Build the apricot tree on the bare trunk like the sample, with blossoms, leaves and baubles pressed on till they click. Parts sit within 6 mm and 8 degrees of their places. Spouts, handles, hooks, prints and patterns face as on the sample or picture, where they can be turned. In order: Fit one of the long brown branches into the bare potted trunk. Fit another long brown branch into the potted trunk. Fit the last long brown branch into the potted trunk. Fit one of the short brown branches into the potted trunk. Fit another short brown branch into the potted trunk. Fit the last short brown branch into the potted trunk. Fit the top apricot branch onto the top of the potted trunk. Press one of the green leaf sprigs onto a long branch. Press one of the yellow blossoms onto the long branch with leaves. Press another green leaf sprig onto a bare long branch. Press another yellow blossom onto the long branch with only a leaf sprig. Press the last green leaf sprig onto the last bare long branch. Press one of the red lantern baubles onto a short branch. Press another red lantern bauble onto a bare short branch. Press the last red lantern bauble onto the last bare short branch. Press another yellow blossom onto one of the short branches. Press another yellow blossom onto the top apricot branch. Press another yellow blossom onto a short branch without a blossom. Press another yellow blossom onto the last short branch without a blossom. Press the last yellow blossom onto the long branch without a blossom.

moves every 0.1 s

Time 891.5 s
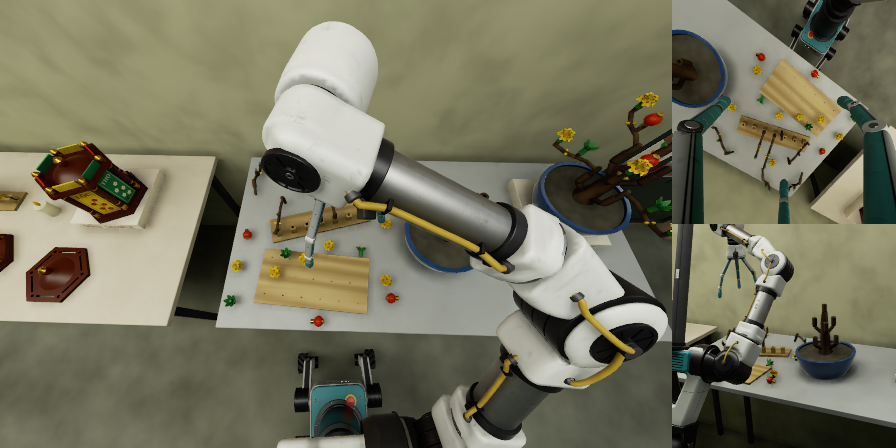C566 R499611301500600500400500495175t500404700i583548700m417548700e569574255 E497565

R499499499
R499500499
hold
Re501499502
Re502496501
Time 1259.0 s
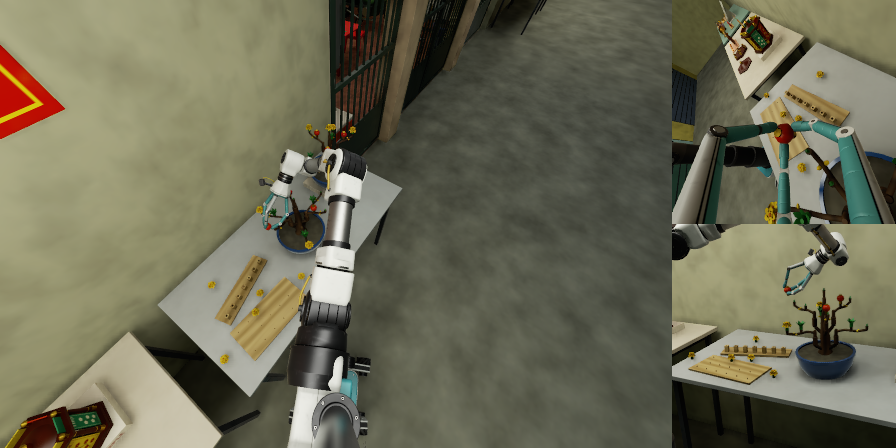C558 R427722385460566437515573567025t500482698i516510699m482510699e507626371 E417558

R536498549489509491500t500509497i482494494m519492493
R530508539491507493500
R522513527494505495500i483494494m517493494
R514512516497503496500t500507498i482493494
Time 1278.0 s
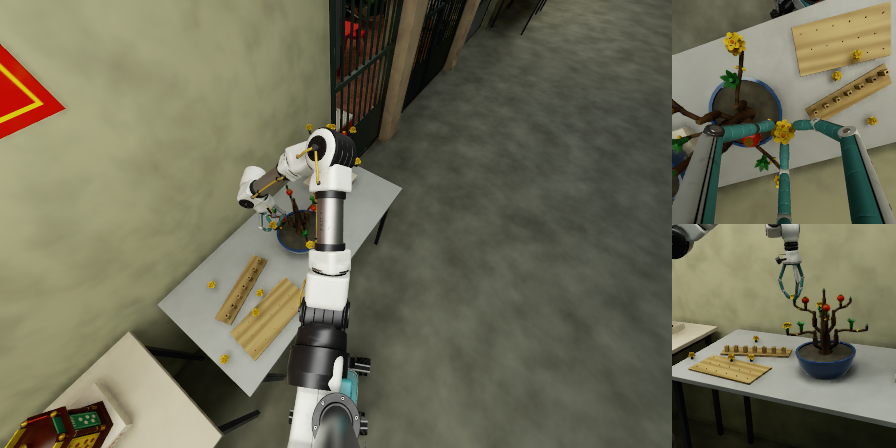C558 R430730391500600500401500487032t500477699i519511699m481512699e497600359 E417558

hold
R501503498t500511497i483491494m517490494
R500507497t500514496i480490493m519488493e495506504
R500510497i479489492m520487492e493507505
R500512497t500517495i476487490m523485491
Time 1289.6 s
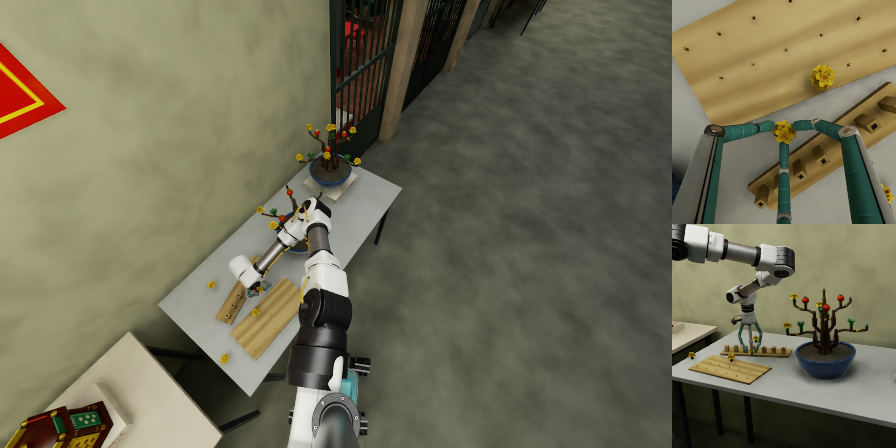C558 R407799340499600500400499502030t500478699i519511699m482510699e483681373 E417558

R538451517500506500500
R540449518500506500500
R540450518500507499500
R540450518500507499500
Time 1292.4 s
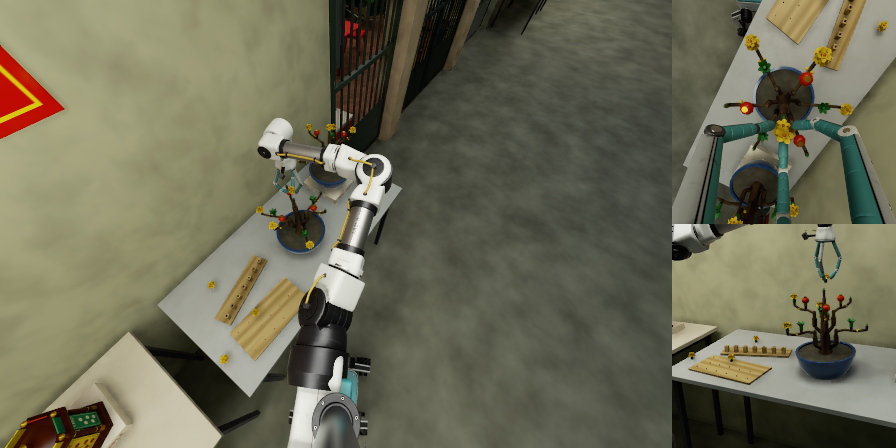C559 R452707422500600500416500555030t500478699i519510699m482509699e527627366 E417558

hold
hold
R500503495
R499507492
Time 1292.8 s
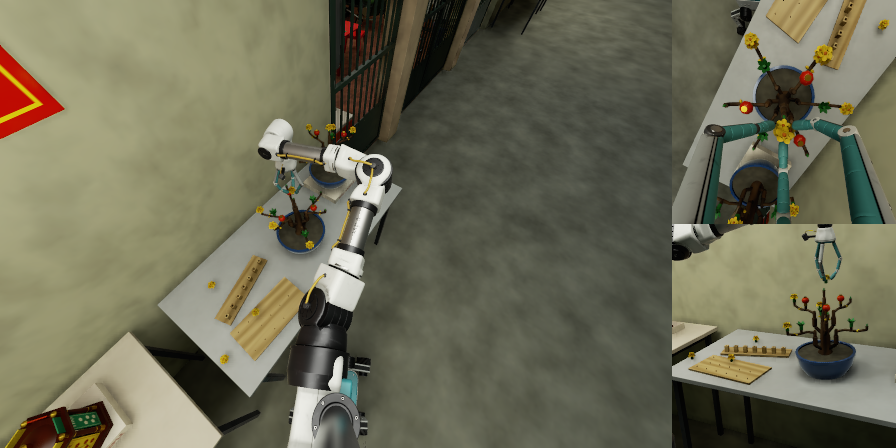C559 R452707422500600500416499555030t500478699i519510699m482509699e527627366 E417558

R499510491
R499510492
R500509495i487489495m514491495
R500507497
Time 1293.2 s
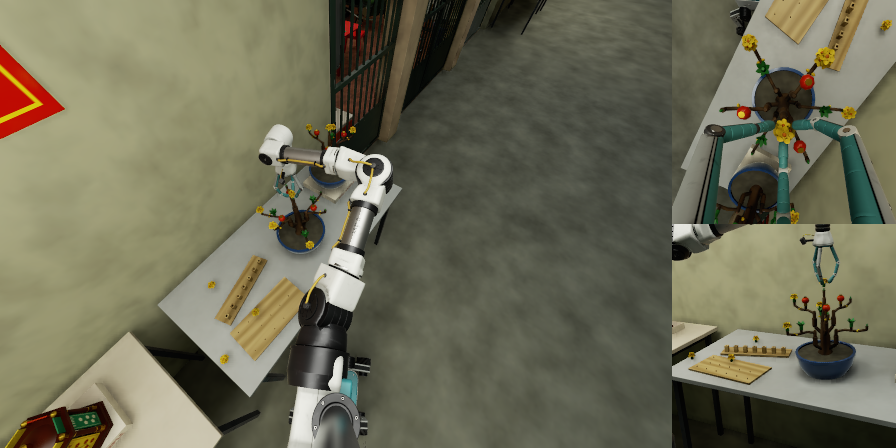C559 R451711420500600501416499555030t500478699i519510699m482509699e527627366 E417558

R501506498
R500506499
R501506499
R500505499
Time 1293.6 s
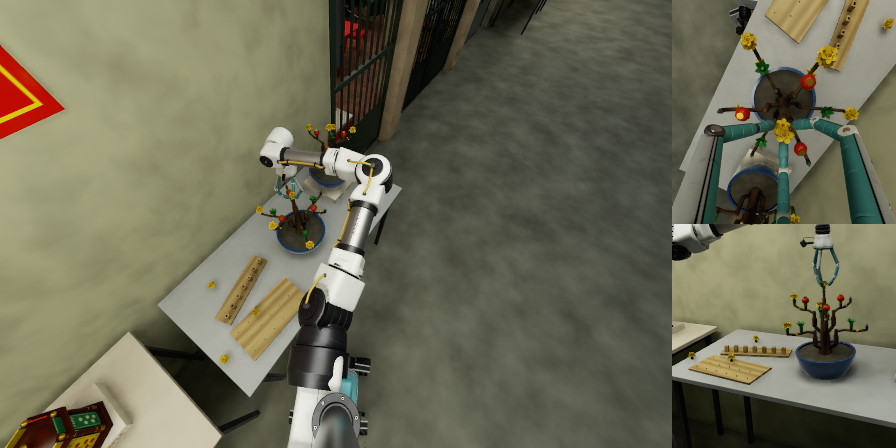C559 R451714420500600500416499555030t500478699i519509699m482509699e527628366 E417558

R500503498
R500501498
hold
Ri485491495m514490495
hold
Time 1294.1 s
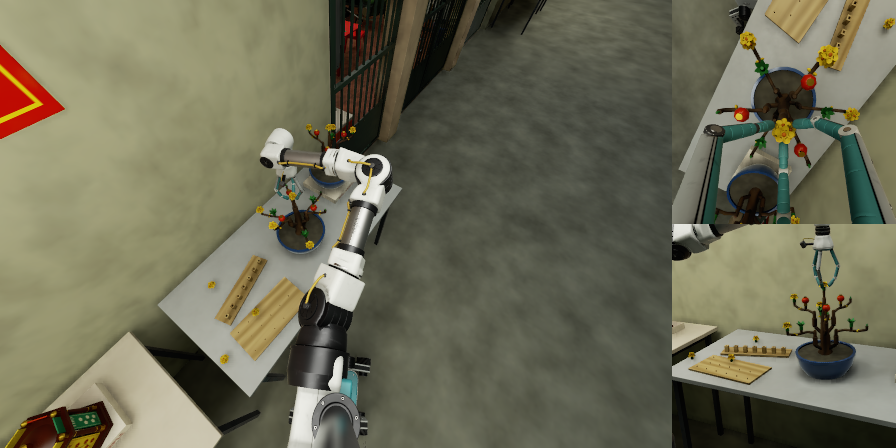C559 R451715420500600501416499555032t500477699i521510699m481510699e527628366 E417558

hold
R500502499t500517495i479488492m520487492
R500506499t500518494i477487491m521486491
R500509499
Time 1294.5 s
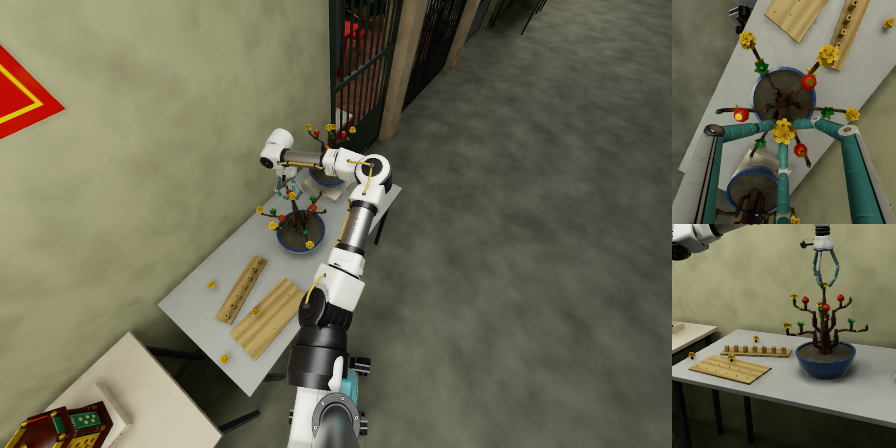C558 R451715420500600501416499555032t500477699i520510699m481510699e527628366 E417558

R500511499m522486491
R501512499499500499500t500521493i473484489m526484489
R501514499t500526491i467481485m532480485
R500515499t500528490i464481484m536481483
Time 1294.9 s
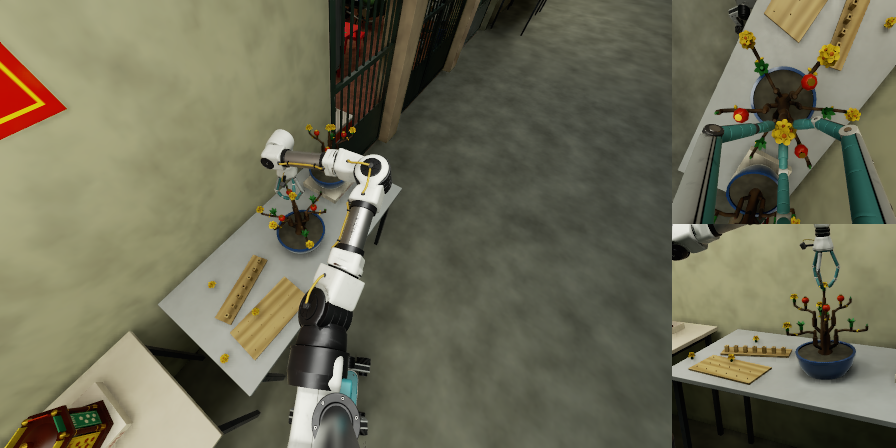C558 R451716422499600501416499555031t500478698i520510698m481510698e526628368 E417558

Rt500528490
hold
hold
R500505499
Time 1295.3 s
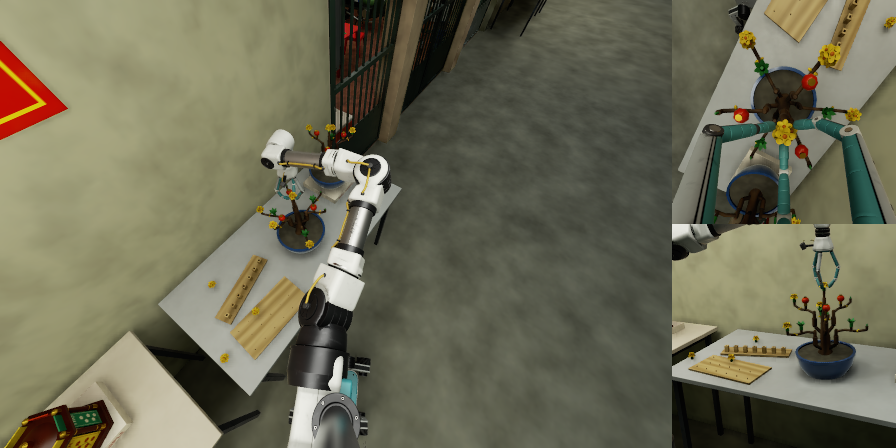C558 R451716423499600501416499555031t500479697i520511698m481511698e526629369 E417558

R500498498t500521493i472484489m527484489
R500497498t500507498i490494497m510494497
Rt500499500i500500501m499500500
Rt500499500i501501500
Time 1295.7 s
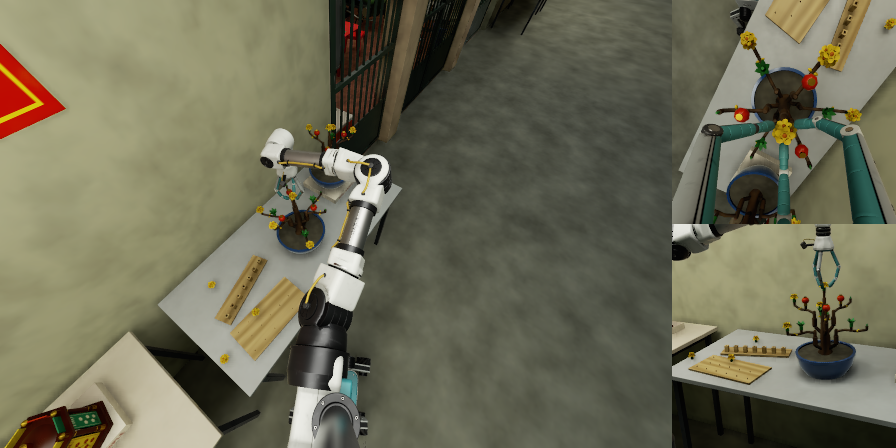C558 R452716421500600500416500555034t500477697i522512699m480511698e526628367 E417558

Rt500499500i501501500m499501500
Rt500499500i501501500m499501500
Rt500499500i501501500
hold
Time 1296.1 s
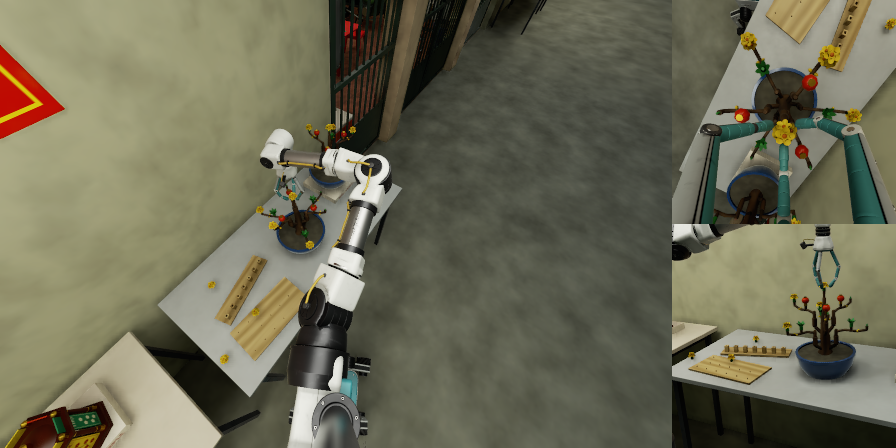C559 R452716420500600500416500555038t500476697i523513699m478512699e527628366 E417558

hold
Rt500501500
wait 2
R500492498
R500484497t500499500m499500500
R496477488
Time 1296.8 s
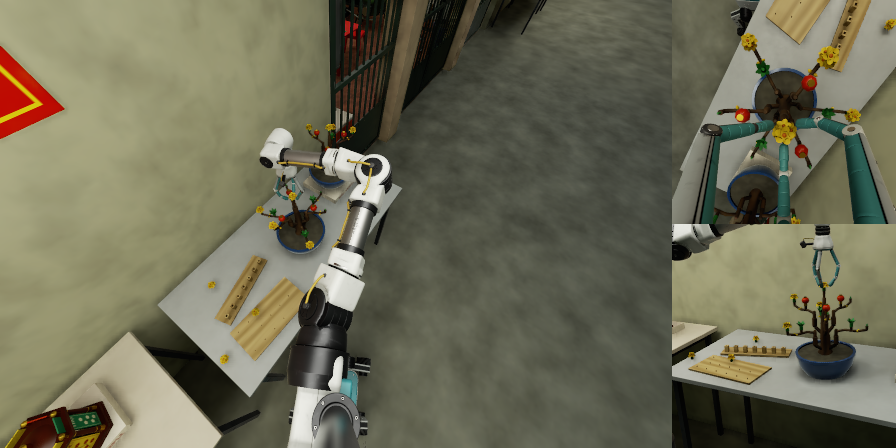C559 R452714420500600500416500555038t500476698i524513699m478512699e527627366 E417558

R491474477500499500500m499501500
R483475462500497500500t500497501i502501500m497502500e503501499
R477477450500496500500t500496501
R473485442500494500500t500496502i502502501m497502501
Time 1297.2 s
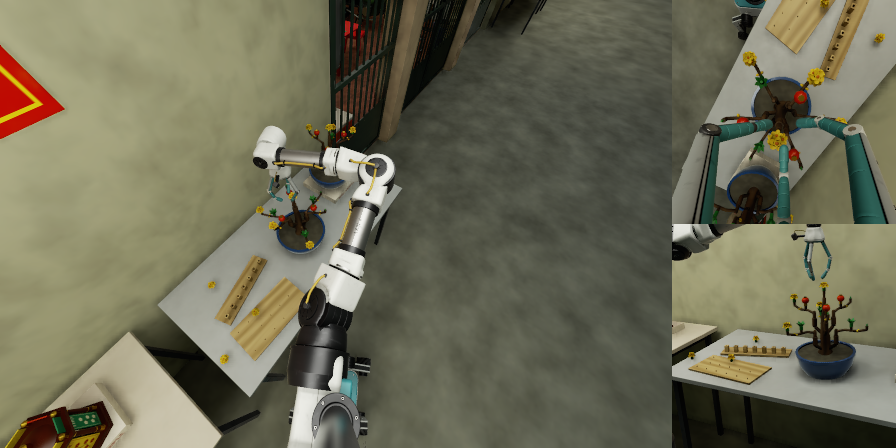C559 R447706410500600500415500553043t500473698i525514699m475514699e528626365 E417558

R472495439500494500500t500497501
R473509440500493500500
R474522443499493500500t500499500
R476533447499493501500
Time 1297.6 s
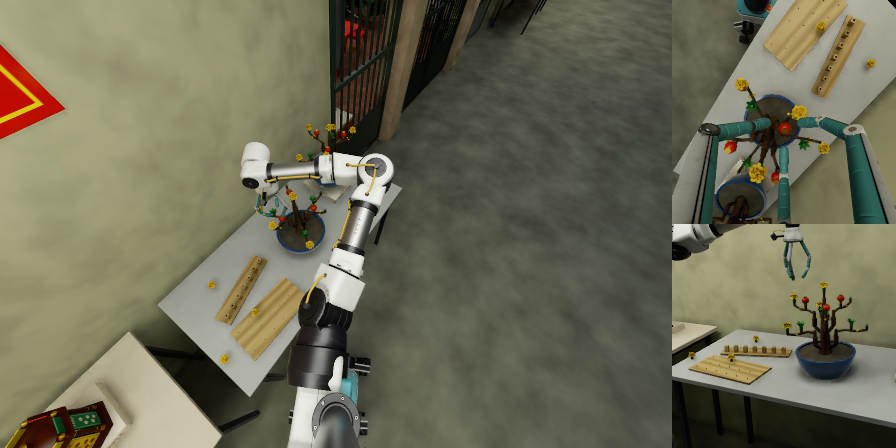C558 R438707390501600501411500546048t500470699i526515700m474515700e527627366 E417558

R477540451499492501500
R479545453499492501500
R480547456500492500500
R481550458500492500500
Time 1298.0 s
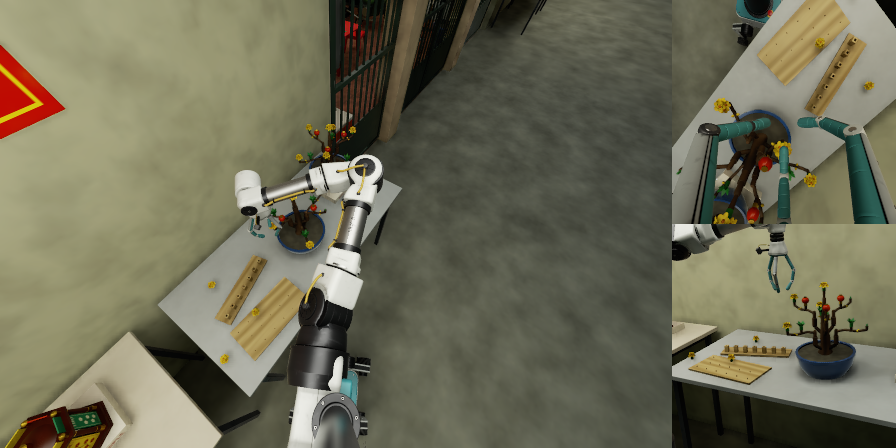C558 R430722375500600500407500538048t500470699i526515700m474515700e520631370 E417558

R482552459500491500500
R483553460499491501500
R483552461500491501500
R483553461500491501500
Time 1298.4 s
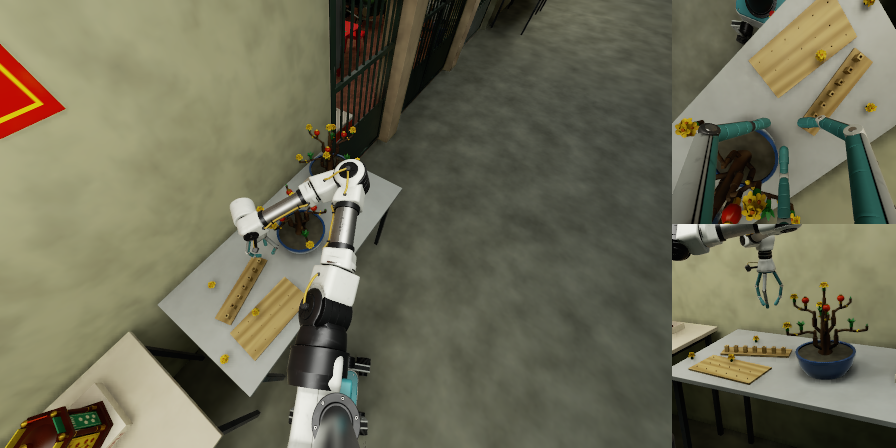C558 R424740362500600500404500528048t500470699i526515700m474515700e511640374 E417558

R483553460500491501500
R482553460500492501500
R482552460500492501500
R482551460500492500500
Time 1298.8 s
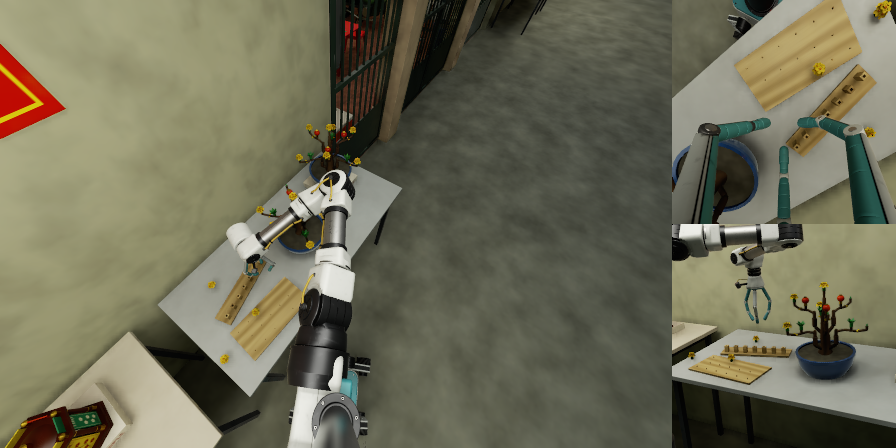C558 R419756350500600500402500520048t500470699i526515700m474515700e500655376 E417558

R482551459500492500500
R482549458500493500500
R481548457500493501500
R480546455500493501500e469551487
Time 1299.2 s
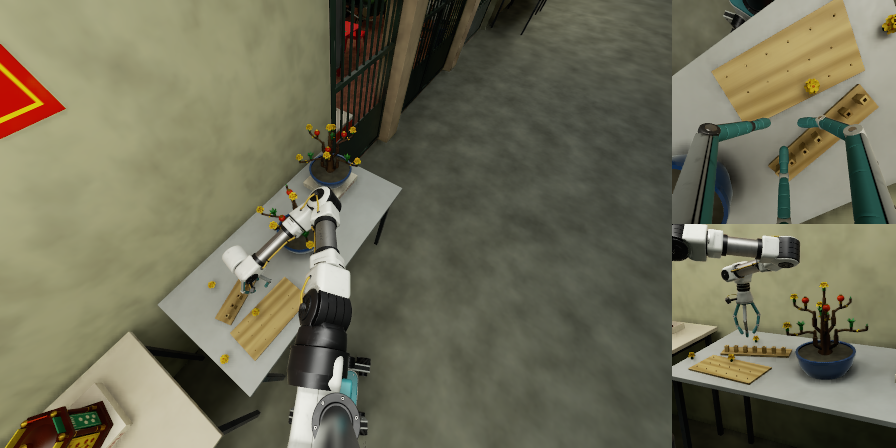C558 R412773337501600500401501511048t500470699i526515700m474515700e489674375 E417558

R480545454500494501500e468550483
R481539456501495501500e470545482
R483532460501496501500
R486523468501496501500
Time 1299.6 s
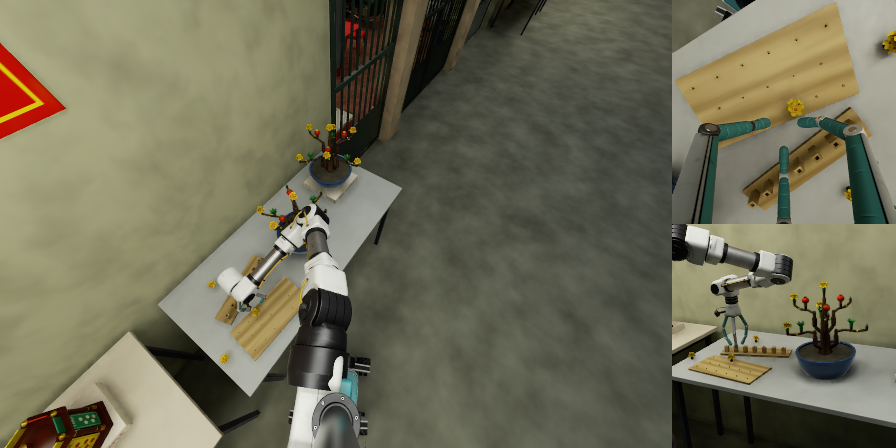C558 R406788323500600500400500504048t500470699i526515700m474515700e478691369 E417558

R490515476
R495508486
hold
hold
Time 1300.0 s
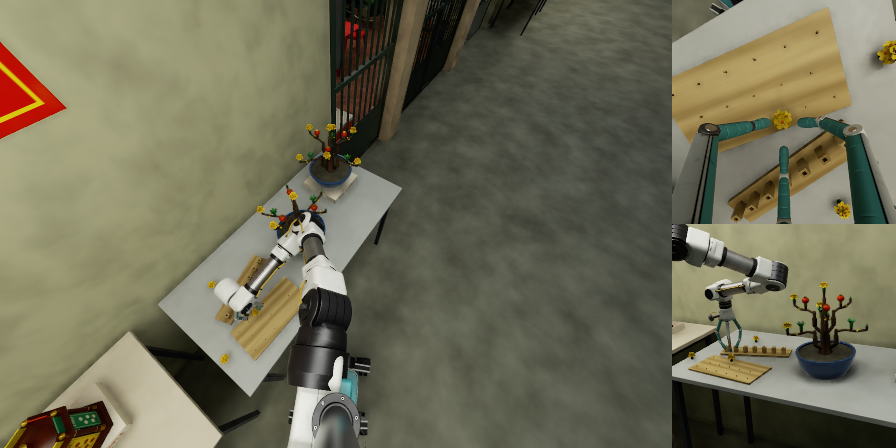C558 R402794316500600501400500501048t500470699i526515700m474515700e474696366 E417558

hold
R503505498499500500500
R505512498
R505518498499500499500
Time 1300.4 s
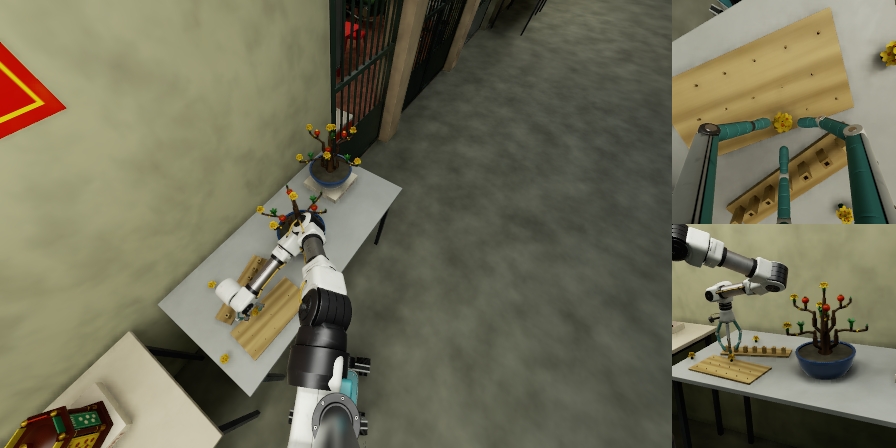C558 R403797315500600500400500501048t500470699i526515700m474515700e475697366 E417558

R504521498
R502520498
R502517499t500502500i498499500m502499500
R501512499t500504499i494496499m506497499
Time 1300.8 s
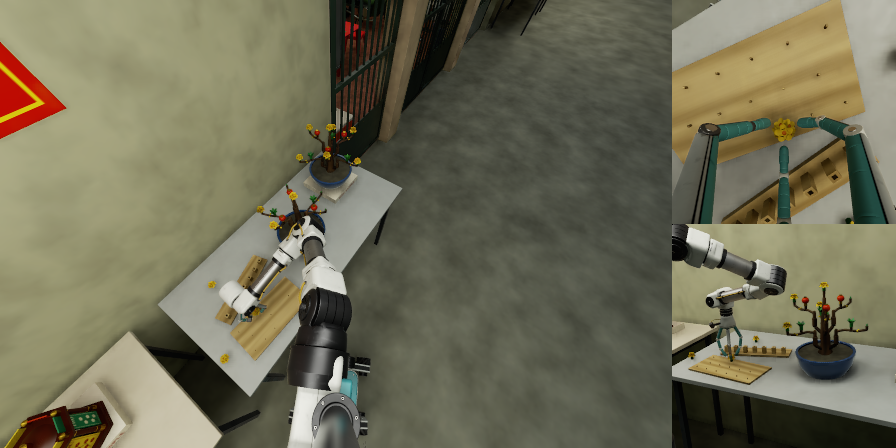C558 R404803315501600500400501501046t500471699i525515700m475515700e475700364 E417558

R501508499t500501500i499499500m502499500
hold
Rt500499501
hold
Rt500503500i497499500m502499500
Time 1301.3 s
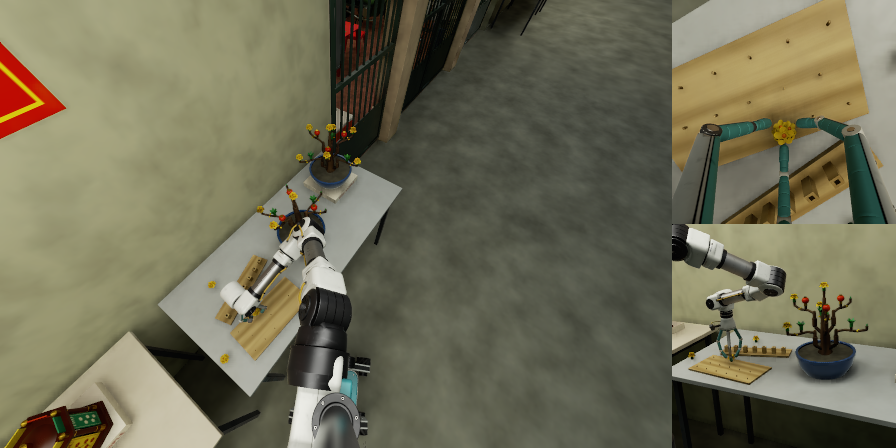C558 R403805315500600499400500501043t500472700i524514700m476514699e475701363 E417558

Rt500506500i496497500m504497500
Ri496497500
Rt500502499i497498499m503498499
Rt500507498i491495497m509495497
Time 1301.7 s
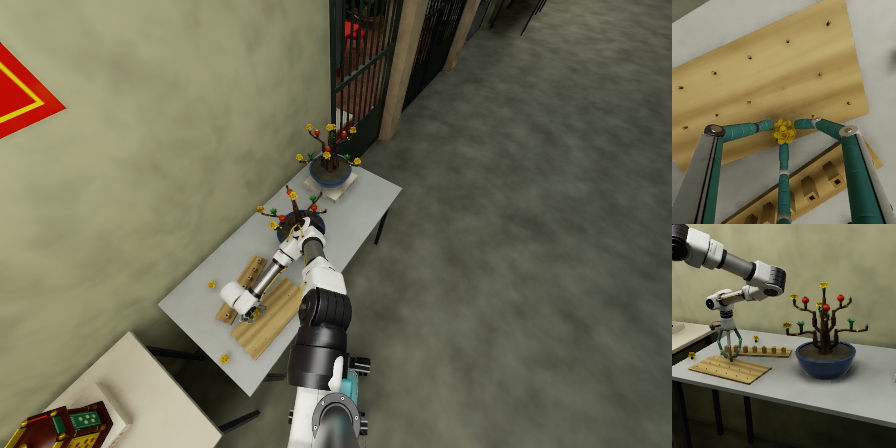C558 R403805315500600499400500501036t500476699i521512699m479512699e475701363 E417558

Rt500512496i484491495m515491495
Rt500514496i483491494m517490494
hold
Rt500507498i490494497m511494497
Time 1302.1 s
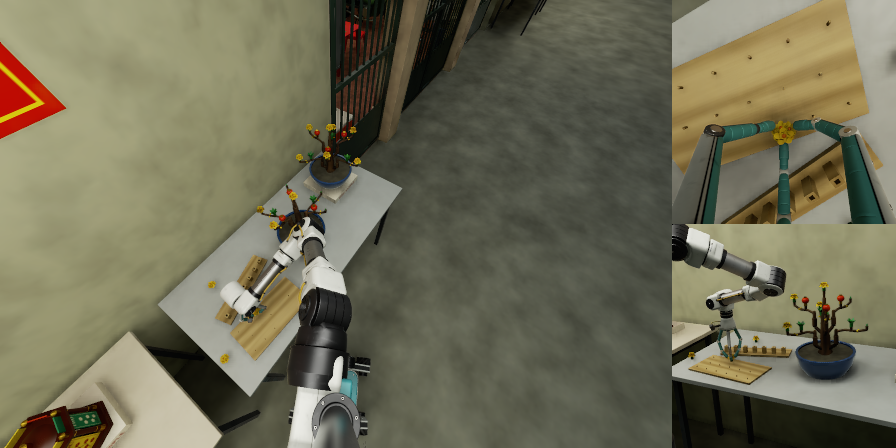C558 R403805315500600499400500501031t500478698i519512699m481511699e475701363 E417558

hold
Ri490493497
hold
hold
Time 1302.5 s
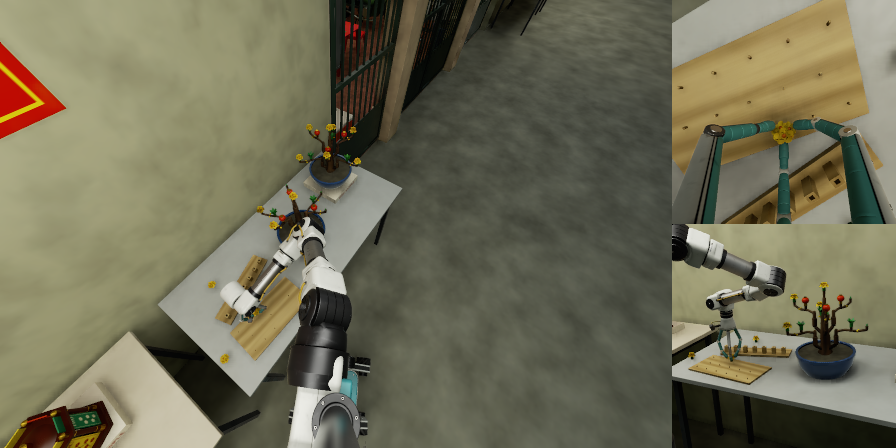C558 R403805315500600499400500501031t500478698i520511699m481511699e475701363 E417558

R501493499
R502485500
R506476506
R512470513
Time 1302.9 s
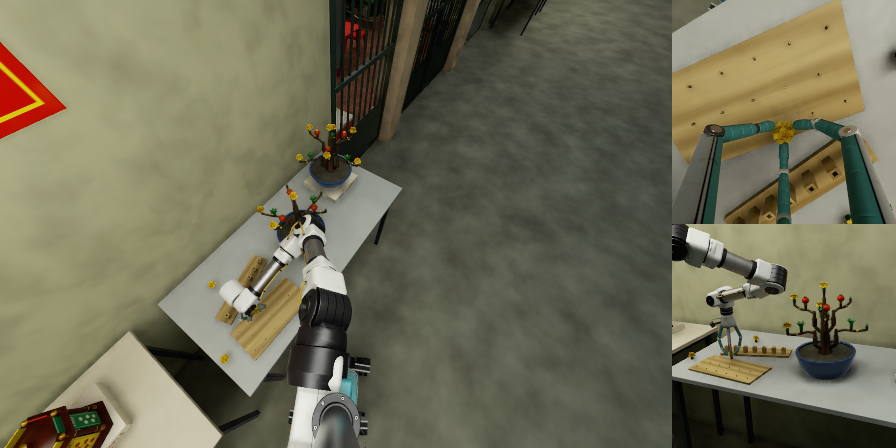C558 R404800316500600500400500501031t500478698i520511699m481510699e476699365 E417558

R520464524
R527460531
R531458536
R533457538
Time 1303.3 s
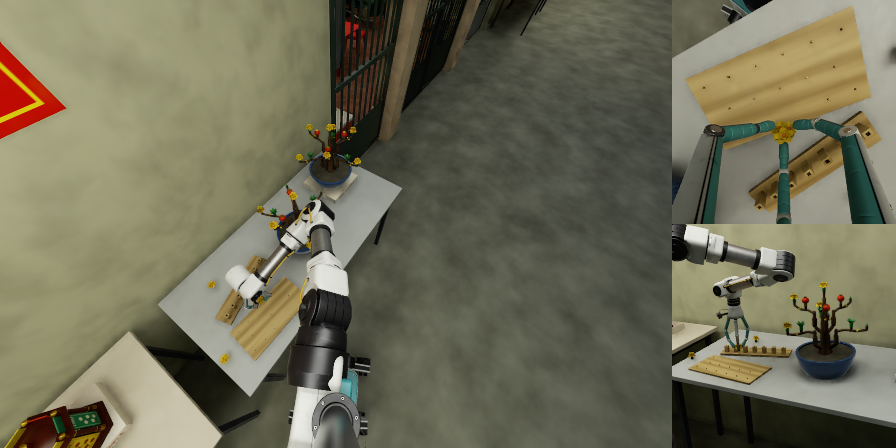C558 R413787327500600500400500501031t500478698i520511699m482510699e484685372 E417558

R533457539500501500500
R533457539
R533458539
R533458539500501500500
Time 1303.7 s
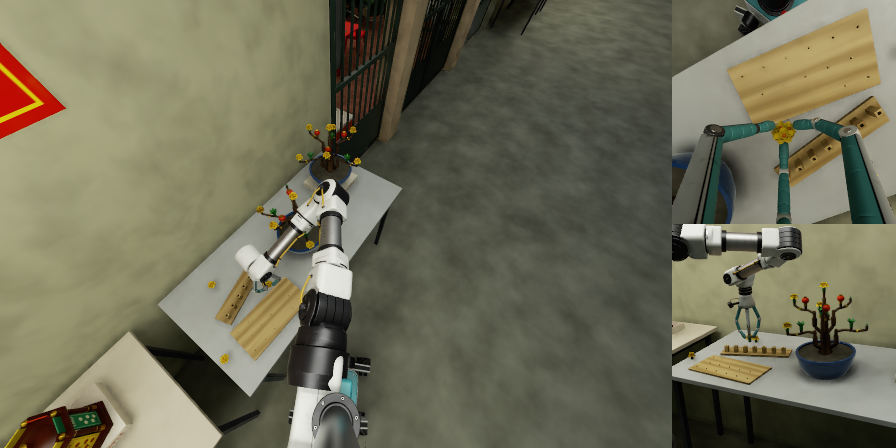C558 R423773340499600500400499502031t500478698i520511699m482510699e497664376 E417558

R533459539
R533458539
R532458539500501499500e537440488
R532458539
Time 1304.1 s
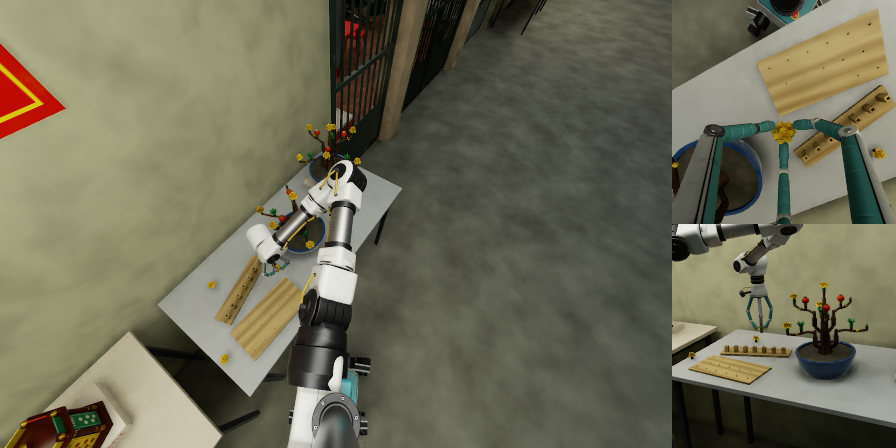C558 R434760354500600500400500503031t500478698i520511699m482510699e509641374 E417558

R533459539500501499500
R534459540500501500500
R534459541
R534459541500502500500
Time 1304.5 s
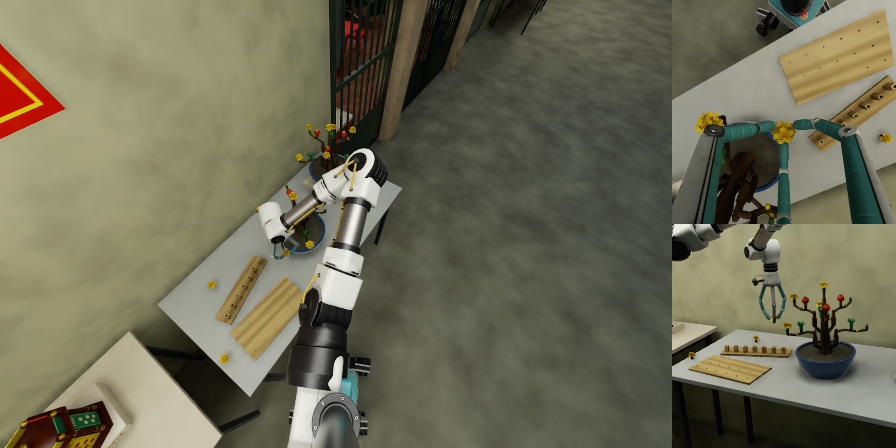C558 R444748366499600499400499504031t500478698i520511699m482510699e521623367 E417558

R534460541
R534462541e530476477
R534463541e528483479
R535464541
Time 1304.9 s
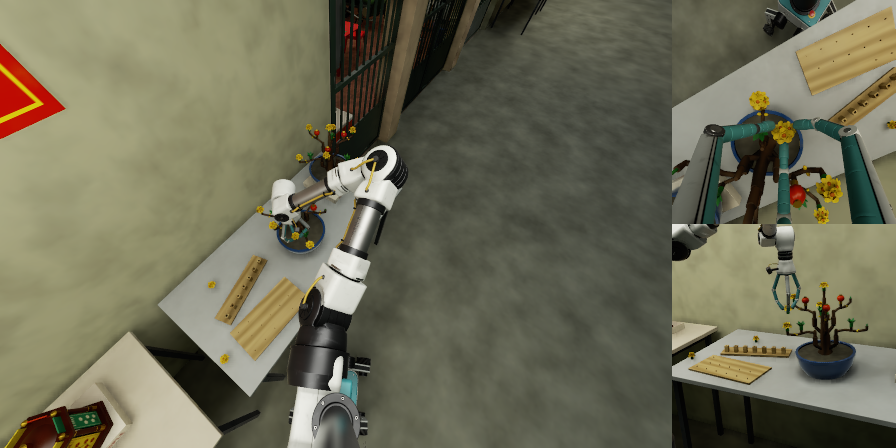C558 R456734383499600499400499505031t500478698i520511699m482510699e531613359 E417558

R535465542501501500500
R535466543
R536468544
R538471546500501499500
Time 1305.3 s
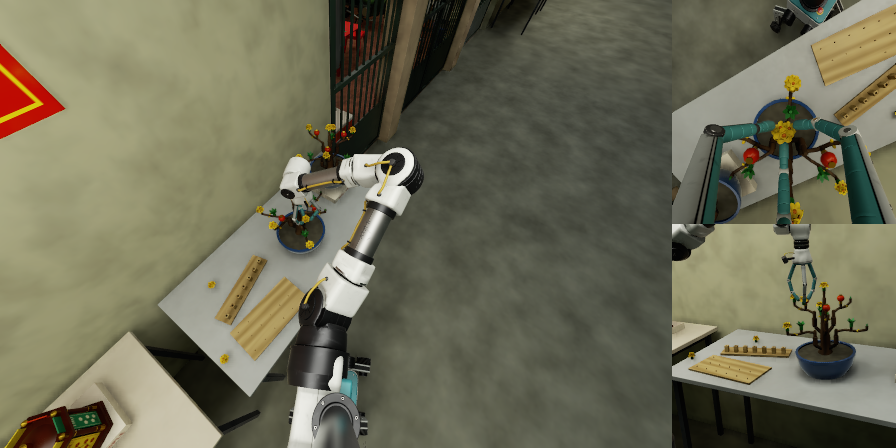C558 R468723398499600500400499506031t500478698i520511699m482510699e539610352 E417558

R539477547500501499500
R538484548
R534495543
R530505536i488494496m510496497
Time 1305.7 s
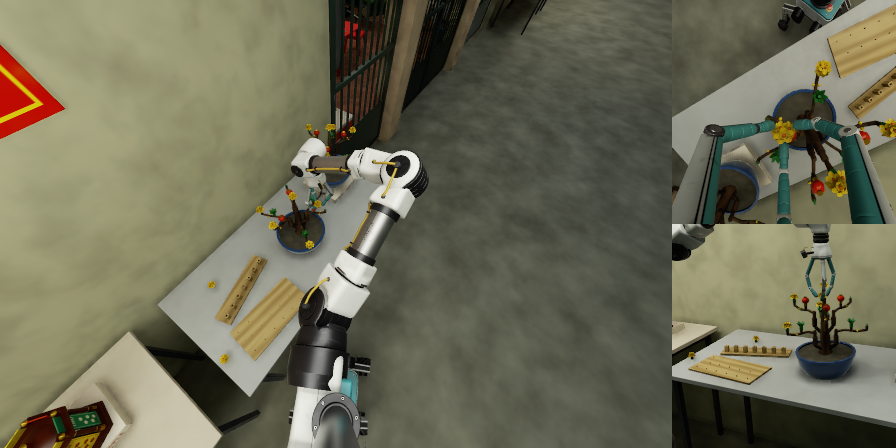C558 R481718413499600499400499507031t500478698i520511699m482510699e542611351 E417558

R521512526
R515513518501501499500
R508509509
R503504503
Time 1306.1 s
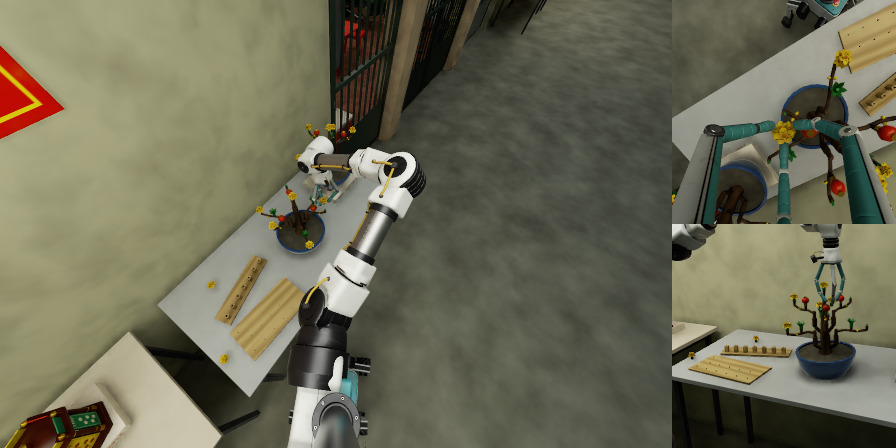C559 R486723419500600500400500508031t500478698i519511699m482511699e541614352 E417558

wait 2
R500499498500500500500
hold
R501501496
R502504491
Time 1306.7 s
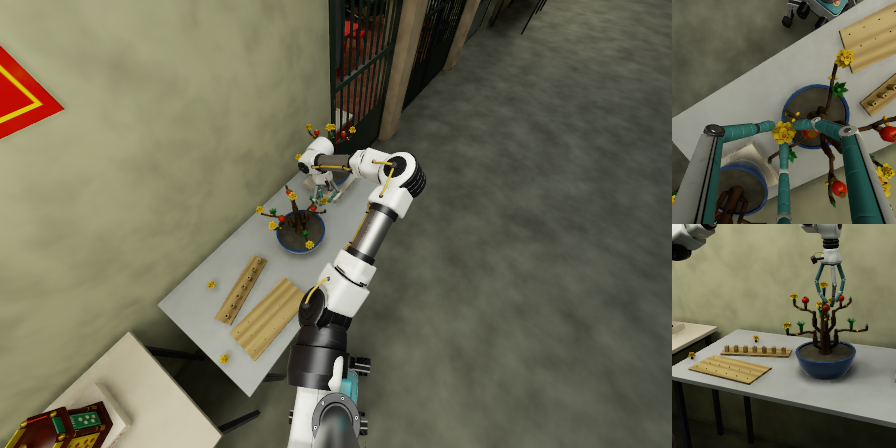C559 R486723419500600500400500508031t500478698i519511699m482511699e541614352 E417558

R502507487
R502509487
R501509491
R501508495
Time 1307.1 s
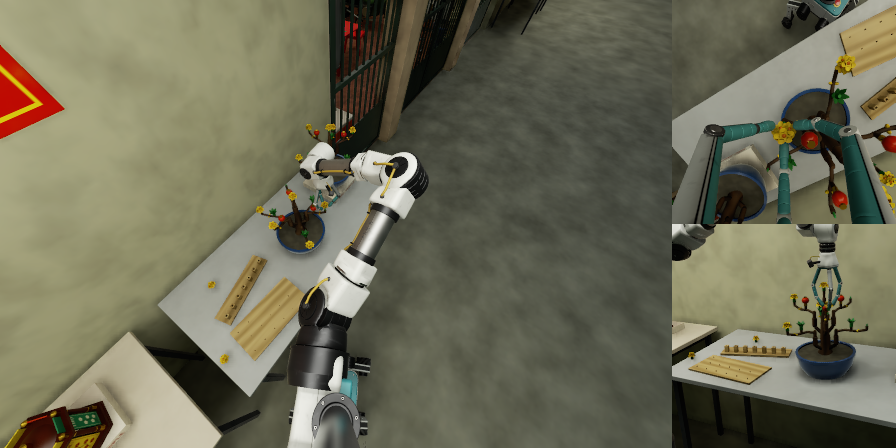C558 R487727416500600500400500508031t500478698i519511699m482511699e542613352 E417558

R500506498
R500505498
R499505498
R499506498
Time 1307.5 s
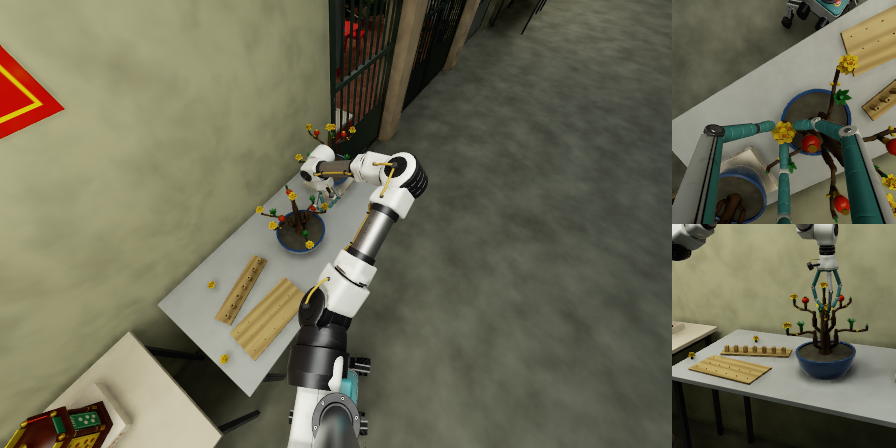C558 R487729416500600500400500508031t500478698i519511699m482511699e542614352 E417558

R499505499
hold
R500500499
hold
hold
